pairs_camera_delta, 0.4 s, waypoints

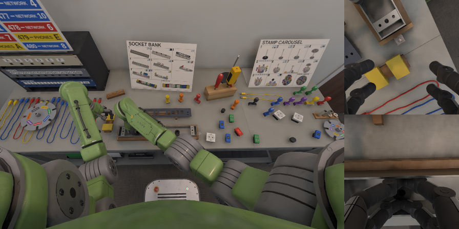R -192 98 822, 0 49 87, 100 -2 1, 0, tips 19 -1 145, 18 5 145, -18 2 146, -18 -4 146. L -362 42 748, 0 49 87, -52 75 -42, 75, tips 18 46 147, 18 -46 147, -18 -46 146, -18 46 147. Base. Camera 798, 0 -49 -87

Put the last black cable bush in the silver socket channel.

R: position x=+0 y=+4 z=+7 rotation rx=+0.1 ry=-0.2 rz=+0.1 thumb thumb_x=-1 thumb_y=+6 thumb_z=-3 index index_x=+0 index_y=-11 index_z=-5 middle middle_x=+0 middle_y=-11 middle_z=-5 ring ring_x=+0 ring_y=+12 ring_z=-6 | L: position x=+0 y=+0 z=+0 rotation rx=+0.0 ry=-0.1 rz=+0.0 grip=+1 thumb thumb_x=+0 thumb_y=+0 thumb_z=+0 index index_x=+0 index_y=+0 index_z=+0 middle middle_x=+0 middle_y=+0 middle_z=+0 ring ring_x=+0 ring_y=+1 ring_z=+0 | base forward=+0 left=+0 turn_left=+0.0
